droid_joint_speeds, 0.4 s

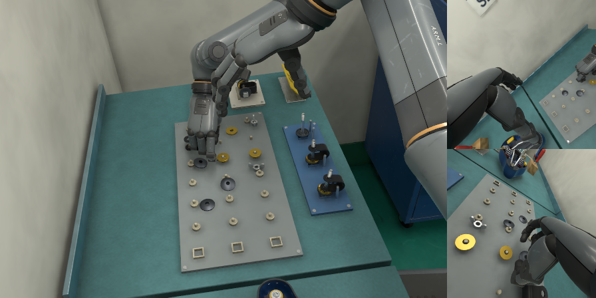R joints 46 42 -54 70 97 -55 -61, 615 -161 34, 0 2 -100, 21 98 2, 23, tips 17 19 107, 26 73 109, 6 44 75, -13 40 67. L joints 53 54 -40 137 49 -104 75, 498 92 368, 0 0 -100, -100 0 0, 96, tips 17 13 122, 29 -106 123, 6 -107 125, -18 -107 121. Torso joints 744. Camera 516 642 753, 7 -75 -66, -100 -1 -8

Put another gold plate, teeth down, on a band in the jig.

[-0.12, 0.00, -0.02, 0.06, -0.05, 0.10, -0.01, 0.76, 0.000, 0.000, 0.000, 0.000, 0.000, 0.000, 0.000, 0.000, 0.000, 0.000, 0.000, 0.000, -0.01, 0.00, 0.00, -0.01, 0.00, 0.01, -0.01, 0.00, 0.000, 0.000, 0.000, 0.000, 0.000, 0.000, 0.000, 0.000, 0.000, 0.000, 0.000, 0.000, 0.000]
